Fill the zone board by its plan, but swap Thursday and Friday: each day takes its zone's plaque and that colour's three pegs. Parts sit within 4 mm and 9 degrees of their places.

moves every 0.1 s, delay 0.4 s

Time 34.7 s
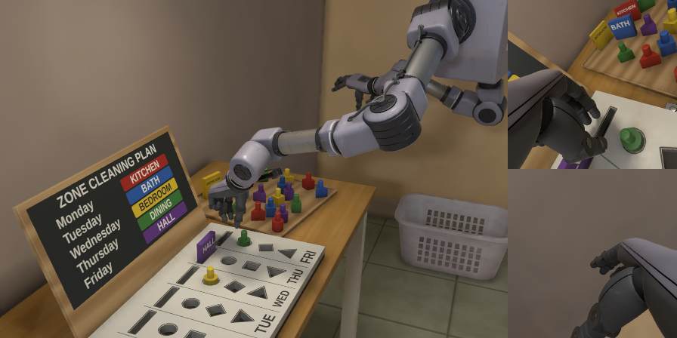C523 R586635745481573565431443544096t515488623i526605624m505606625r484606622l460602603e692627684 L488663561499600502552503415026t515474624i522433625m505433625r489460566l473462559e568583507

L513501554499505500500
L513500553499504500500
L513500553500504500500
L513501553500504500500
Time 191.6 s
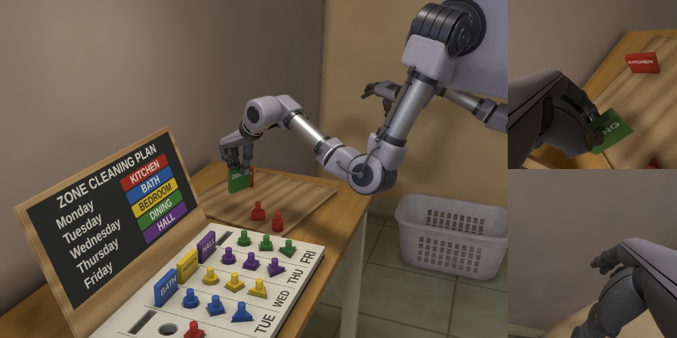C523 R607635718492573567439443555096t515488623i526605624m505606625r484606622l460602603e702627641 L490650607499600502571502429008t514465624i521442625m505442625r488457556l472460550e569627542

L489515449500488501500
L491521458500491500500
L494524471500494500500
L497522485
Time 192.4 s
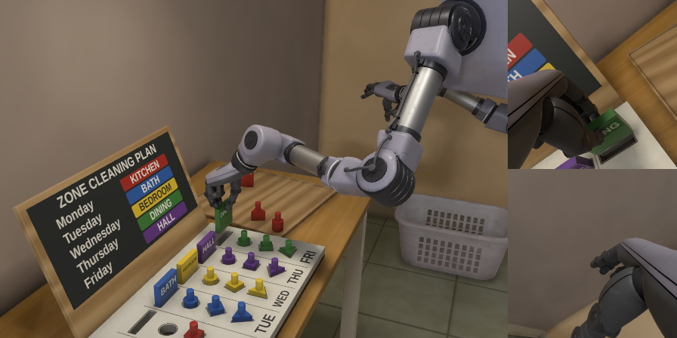C523 R607635718492573567439443555096t515488623i526605624m505606625r484606622l460602603e702627641 L482659566497600502591503459008t514465624i521442625m505442625r488457556l472460550e567611500

L500500500
hold
L499501500
L499502500
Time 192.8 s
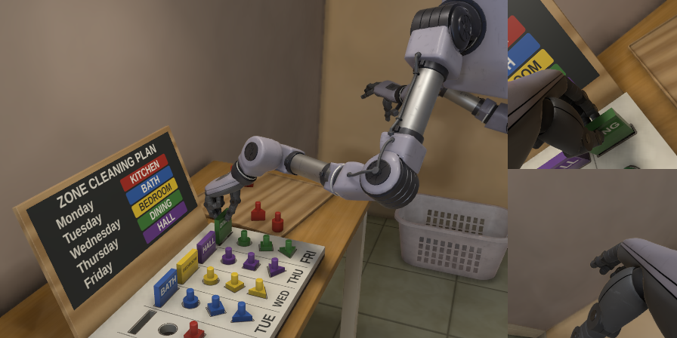C523 R607635718492573567439443555096t515488623i526605624m505606625r484606622l460602603e702627641 L481664565497600501592504460008t514465624i521442625m505442625r488457556l472460550e568612501

L499503500
L500504500
L500504500
L500505500
L500505501
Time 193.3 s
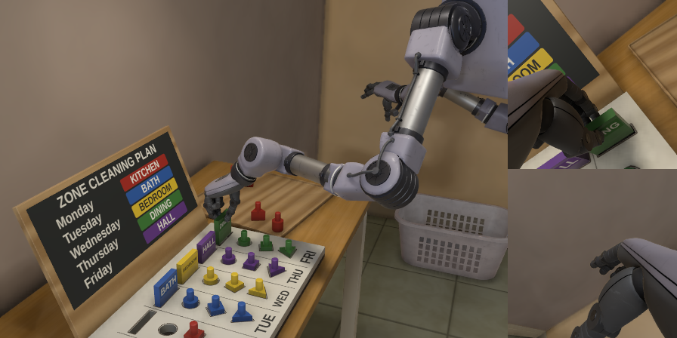C523 R607635718492573567439443555096t515488623i526605624m505606625r484606622l460602603e702627641 L481665565497600501592503460008t514465624i521442625m505442625r488457556l472460550e568613502

L500505501
L500505500
L500505500t503486496i499507498m500507497
L500504500t501495499i500503499m500503499
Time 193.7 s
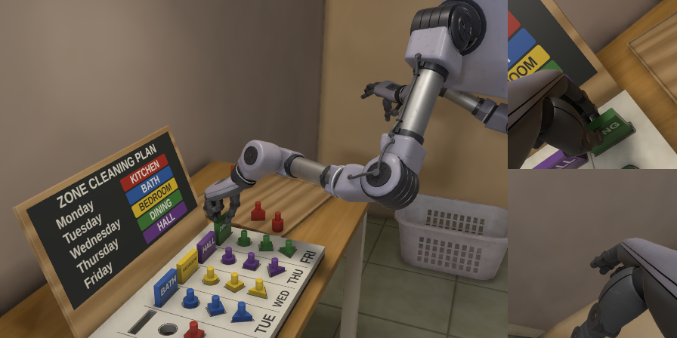C523 R607635718492573567439443555096t515488623i526605624m505606625r484606622l460602603e702627641 L481667565497600501592503460008t514465624i521442625m505442625r488457556l472460550e569614503

L500504500t500501500i500499500m500499500
hold
Li500499500m500499500
Lt500500499i500499500m500499500
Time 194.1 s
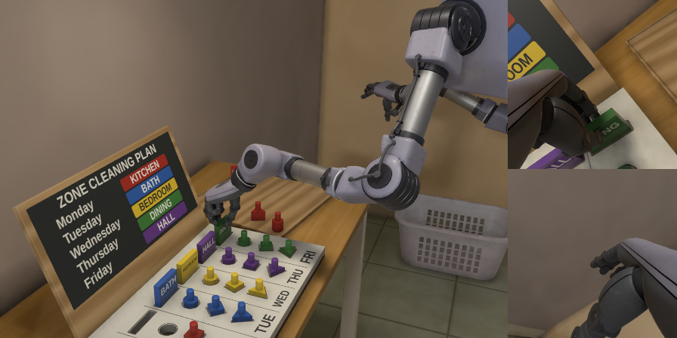C523 R607635718492573567439443555096t515488623i526605624m505606625r484606622l460602603e702627641 L481669565497600501592504460008t515465624i521442625m505442625r488457556l472460550e570615504

Lt500502500i500497500m500497500
L500501500t500507500i501493500m500492500r500501503l500501503
Lt500507500m500493500r500502506l500501504
Lt501504500m500496500r500503507l500501505
L500499500r500501506l500501505
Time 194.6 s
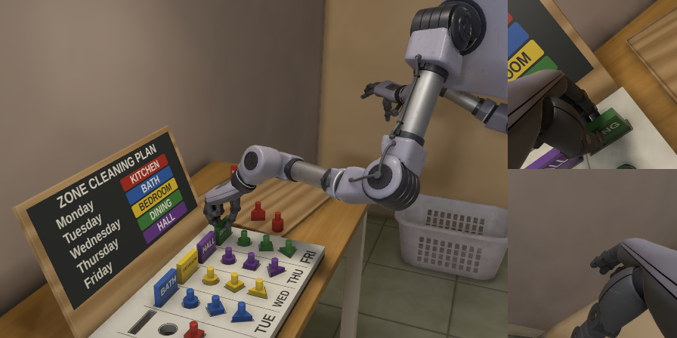C523 R607635718492573567439443555096t515488623i526605624m505606625r484606622l460602603e702627641 L481670565497600501592504460012t514467624i522440625m505440625r488457556l472460550e570615505

L500493500r500500504l500501504
L500487501500501500500r500500503l500501503
L501484511499503501500l500501502
L502484524497506501500
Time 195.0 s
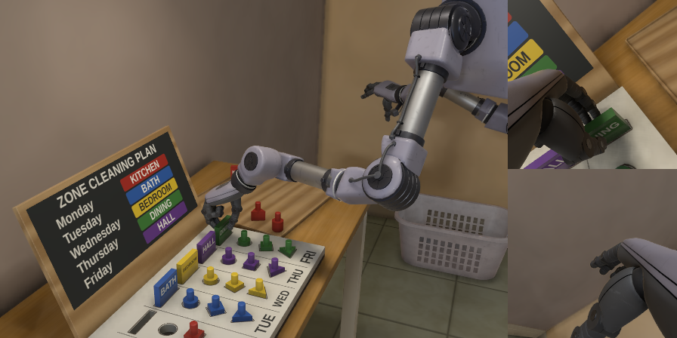C523 R607635718492573567439443555096t515488623i526605624m505606625r484606622l460602603e702627641 L481670565497600501592503460025t515473624i522433625m505433625r489460562l473461555e570615505

L505490539495511502500
L506496549494515503500
L507500552493516504500
L507500549493517504500
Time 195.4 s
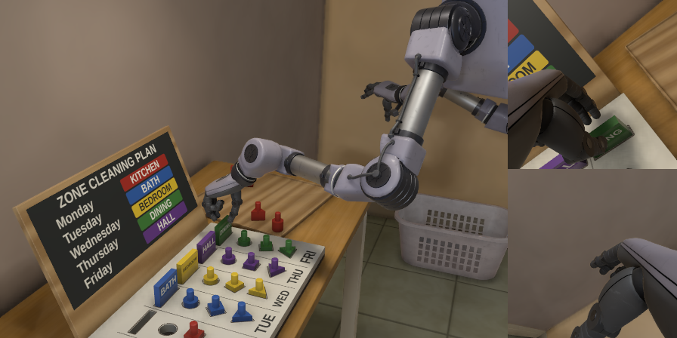C523 R607635718492573567439443555096t515488623i526605624m505606625r484606622l460602603e702627641 L481665567496600500590504457025t515473624i522433625m505433625r489460566l473463559e569614504

L506500545494517504500
L506501543494518505500
L506501539494517506500
L506500537494518507500
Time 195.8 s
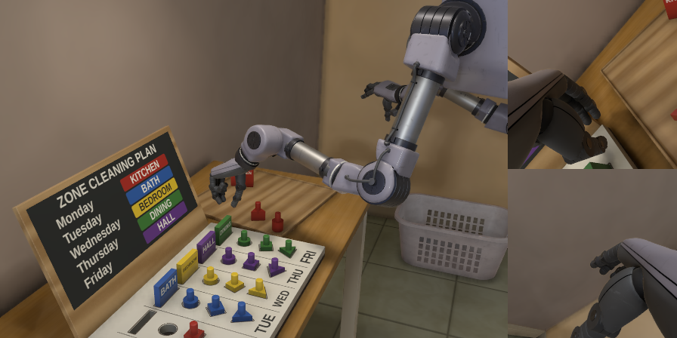C523 R608635719492573568439443555096t515488623i526605624m505606625r484606622l460602603e702627640 L484663587491599493579503439025t515473624i522433625m505433625r489460566l473463559e571624524

L505500535495517507500
L505500534496517506500
L506501534496517506500
L506501534497517507500
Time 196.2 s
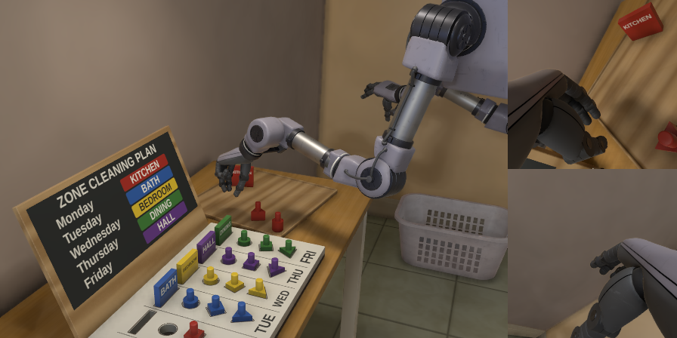C523 R608635718492573568439443555096t515488623i526605624m505606625r484606622l460602603e702627640 L486663604480597487561502421025t515473624i522433625m505433625r489460566l473463559e574628544

L506501536497518508500
L506501537497517508500
L505500539498517508500
L506500541499517508500
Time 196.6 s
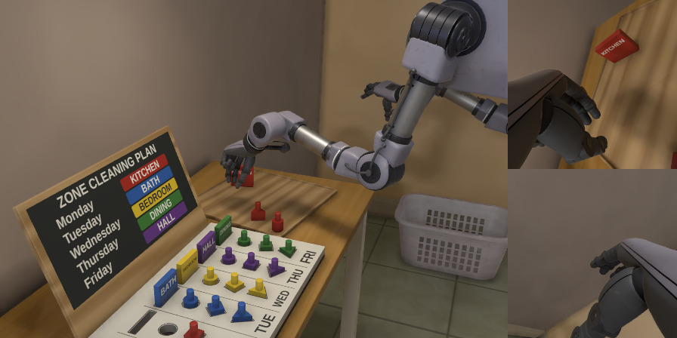C523 R607635718492573568439443555096t515488623i526605624m505606625r484606622l460602603e702627640 L488663619468594487539501408025t515473624i522433625m505433625r489460566l473463559e577628557

L507501544499517508500
L507501547499517507500
L506500544500514506500
L505500539501512506500
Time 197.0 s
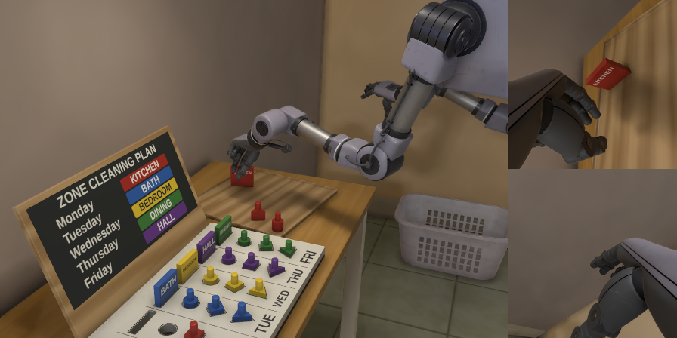C523 R608635718492573568439443555096t515488623i526605624m505606625r484606622l460602603e702627640 L489663635454589494515501401025t515473624i522433625m505433625r489460566l473463559e579627569

L504502527501508504500
L503504517500505502500
L501503508
hold
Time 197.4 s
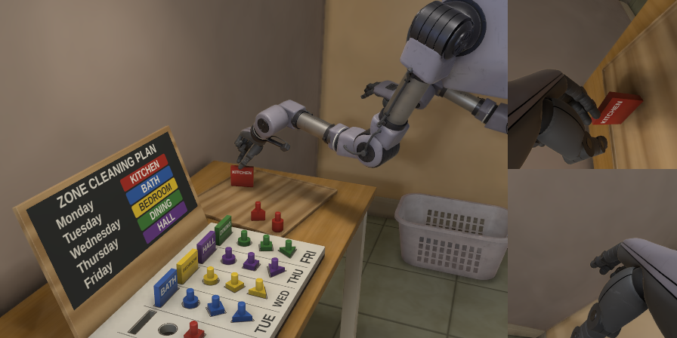C523 R607635719492573568439443555096t515488623i526605624m505606625r484606622l460602603e702627640 L492663655445584504492500400025t515473624i522433625m505433625r489460566l473463559e579622581

hold
hold
L500500500
L500502500
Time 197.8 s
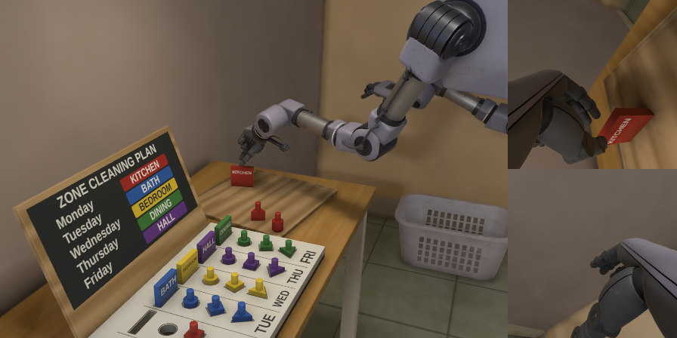C523 R607635718492573568439443555096t515488623i526605624m505606625r484606622l460602603e702627641 L493664661443582508486500401025t515473624i522433625m505433625r489460566l473463559e578620586

L500508500
L499513500
L499515501501500500500
L499513501t500498500i500503500m500503500
L500511500t500496500i500505500m500505500
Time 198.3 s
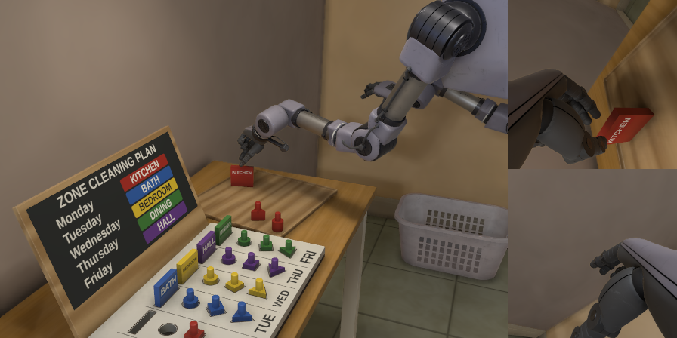C523 R607635718492573567439443555096t515488623i526605624m505606625r484606622l460602603e702627641 L493664661443582508486500401025t515473624i522433625m505433625r489460566l473463559e578620585

L500508500m500505500
L500505500t500496500i500505500m500505500
L500502500t500497500i500505500m500505500
Lt500497500i500505500m500505500
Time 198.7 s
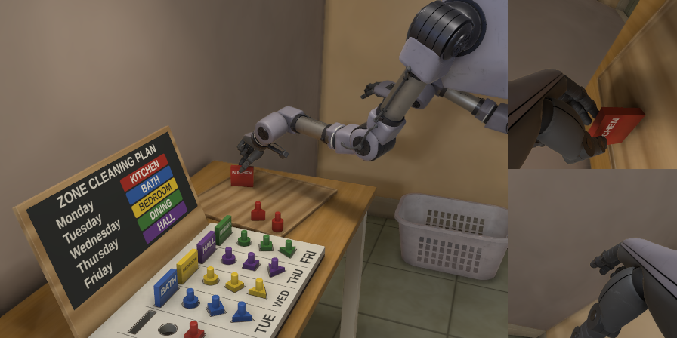C523 R607635718492573567439443555096t515488623i526605624m505606625r484606622l460602603e702627641 L492670661443582508486501401024t515473624i522434625m505434625r489460566l473463559e577620585

Lt500497500i500505500m500505500
Lt500501500i499505500m500501500
Lt500494498i500503499m500503498
Lt501486495i500505497m500506496r500500497l500499498
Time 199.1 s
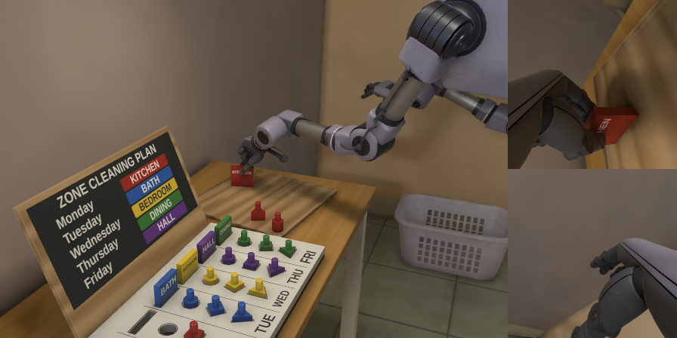C523 R607635718492573567439443555096t515488623i526605624m505606625r484606622l460602603e702627641 L492672661443582509486501401013t515468624i522440625m505440626r489460566l473463559e576620585

Lt502478492i499508496m500509495l500500497
L500497500t502480493r500500497
L500489500t502482494r500500497l500500498
L500478495500499500500l500500498
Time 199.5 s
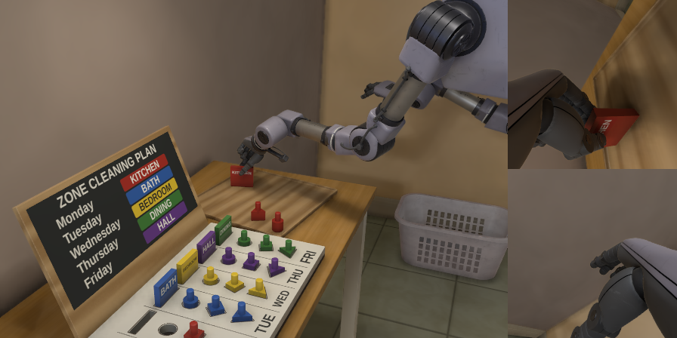C523 R607635718492573567439443555096t515488623i526605624m505606625r484606622l460602603e702627641 L492672661443582509486501401010t515469624i521444626m505443626r489460566l473463559e576620585

L500466487500497500500i499510496r500500497l500500498
L499461475500494500500
L498465462499490500500r500499497l500499498
L497474453499487500500
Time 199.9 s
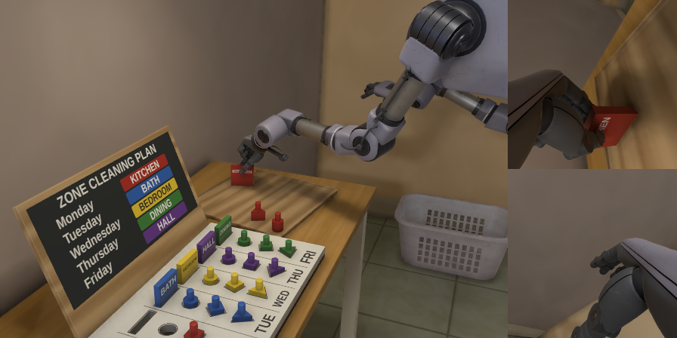C523 R608635718492573567439443555096t515488623i526605624m505606625r484606622l460602603e702627641 L492671661443582509486501401008t515466624i521443625m505444625r489460562l473463556e577620585

L496482447500485500500
L495490444500483500500r500499498l500499498
L494495444499482500500
L493498444499481500500
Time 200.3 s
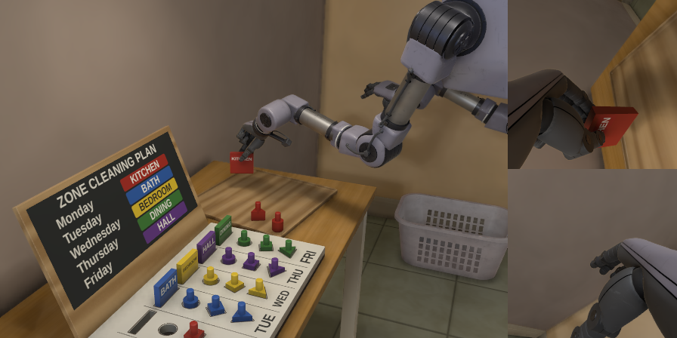C523 R607635718492573567439443555096t515488623i526605624m505606625r484606622l460602603e702627641 L492656651443582504494501400008t515466624i521443625m505444625r489460559l473462554e581623580

L492499444499481500500r500498499l500499499
L492500444499480500500
L490500443499480500500
L489500443499480500500
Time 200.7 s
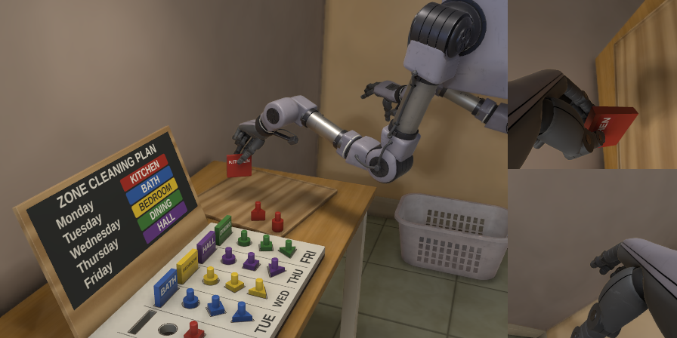C523 R608635718492573567439443555096t515488623i526605624m505606625r484606622l460602603e702627641 L490651628444582490518501402008t515466624i521443625m505444625r488458556l472461552e585628567

L488500444500481500500
L487500445500482500500
L487500444499484500500
L486499444499485500500
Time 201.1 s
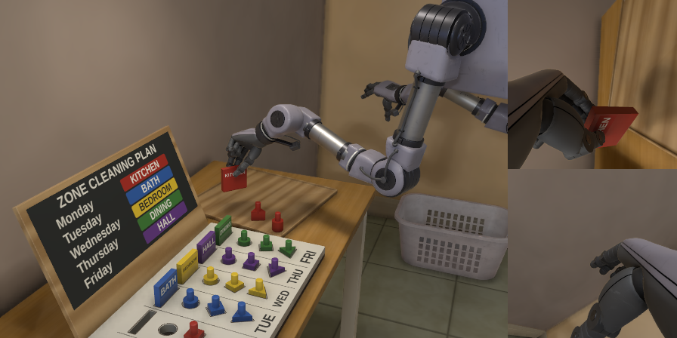C523 R608635718492573567439443555096t515488623i526605624m505606625r484606622l460602603e702627641 L487651604449582475545500411008t515466624i521443625m505444625r488457555l472460551e585631551

L485499445499486500500
L484500446500488500500
L483500446500489500500
L482500444499490500500
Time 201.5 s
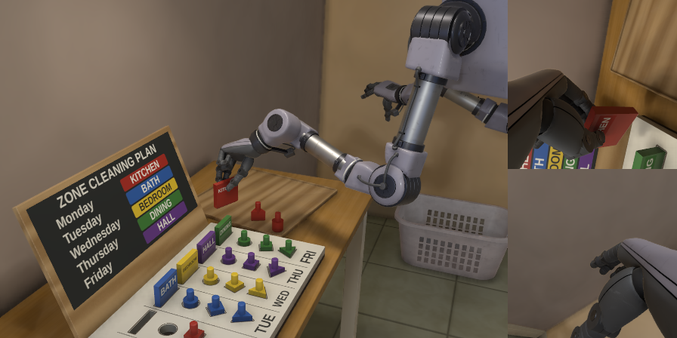C523 R608635718492573567439443555096t515488623i526605624m505606625r484606622l460602603e702627641 L482651580457582462566500425008t515466624i521443625m505444625r488457555l472460551e579628531

L481499444499491501500
L481499446500492501500
L480500446500493500500
L479499446500494500500
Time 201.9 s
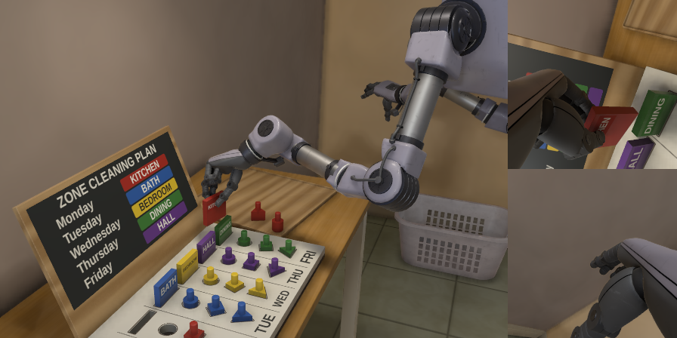C523 R608635718492573567439443555096t515488623i526605624m505606625r484606622l460602603e702627641 L476651556465582455578499438008t515466624i521443625m505444625r488457555l472460551e571618509

L479499447500494500500
L478500446500495500500
L477500447500496500500
L476499448500496500500m500508497
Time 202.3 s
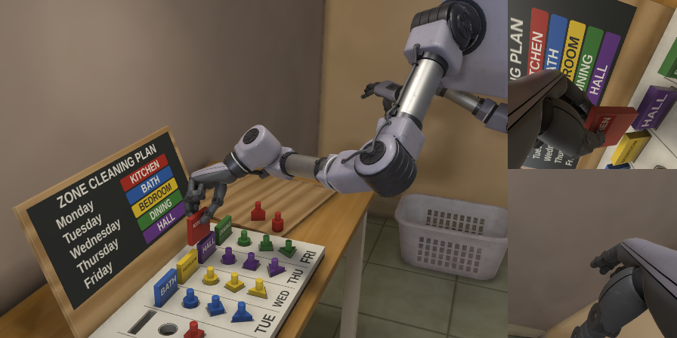C523 R608635718492573567439443555096t515488623i526605624m505606625r484606622l460602603e702627641 L468651533471582451585499448008t515466624i521443625m505444625r488457555l472460551e561597488

L475499449500496500500
L476499450500497500500
L478500454500498500500
L481502462500498500500
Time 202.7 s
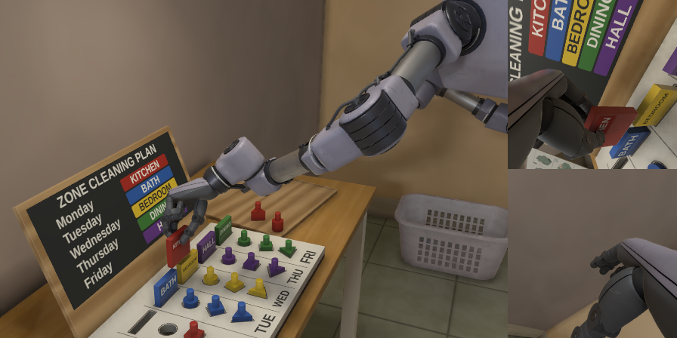C523 R608635718492573567439443555096t515488623i526605624m505606625r484606622l460602603e702627641 L459651510474582449589499454008t515466624i521443625m505444625r488457555l472460551e552573480

L486509472
L491518482499499501500
L496530491
L499535499
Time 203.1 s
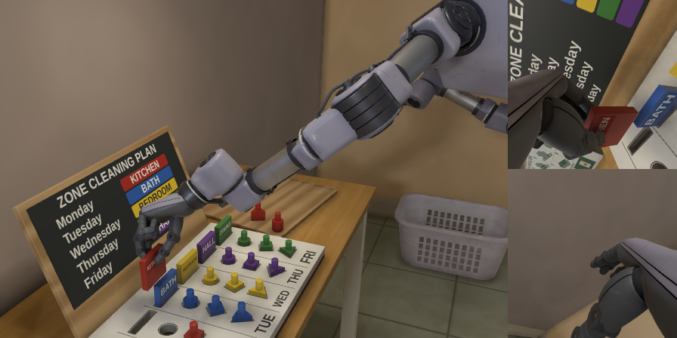C523 R607635718492573567439443555096t515488623i526605624m505606625r484606622l460602603e702627641 L449650489477582448591499458008t515466624i521443625m505444625r488457555l472460551e549570481

L500528503
L499517502
L500507501
L500502501
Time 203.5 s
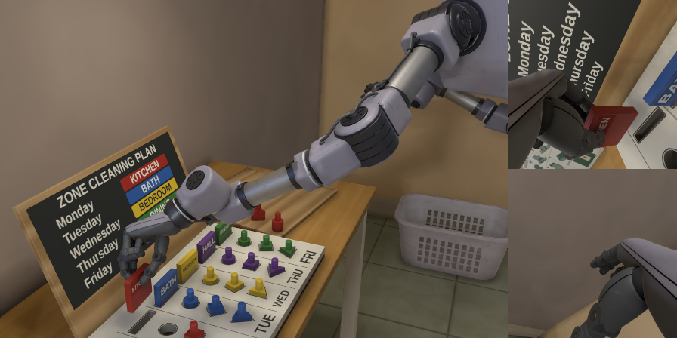C523 R607635718492573567439443555096t515488623i526605624m505606625r484606622l460602603e702627641 L444657479478582447592499460008t515466624i521443625m505444625r488457555l472460551e552586487

hold
hold
hold
hold
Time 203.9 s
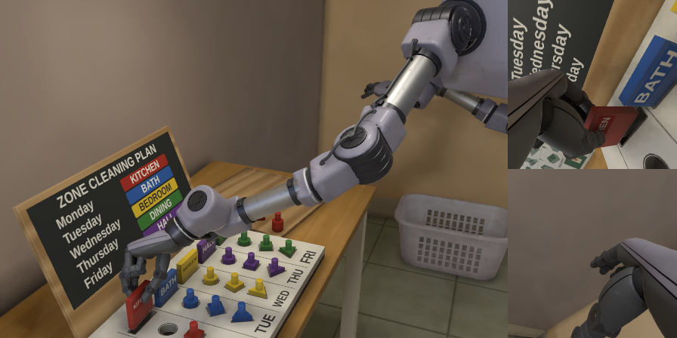C523 R607635718492573568439443555096t515488623i526605624m505606625r484606622l460602603e702627641 L444665480477582447592499460008t515466624i521443625m505444625r488457555l472460551e552595493

L501501499500502500500
L503503499499505500500
L503505498499505500500
L502505499
L500505500
